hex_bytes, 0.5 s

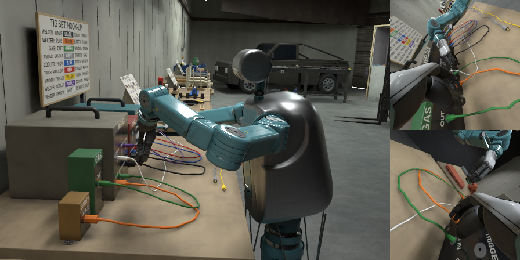R -196 417 1369, -17 96 -21, 3 -21 -98, 21, tips 16 28 125, 24 64 125, 7 65 126. L -153 338 1172, -12 99 -5, 31 -1 -95, 29, tips 15 -25 124, 24 -69 126, 6 -69 126. Base. Camera 1324, 1 21 98, 100 -3 0

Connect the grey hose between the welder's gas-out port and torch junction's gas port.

A7D49F5468727DDA18B107F480A8018008008008028007F491D6497E67817D039EB10800800800800800800800800800800800800
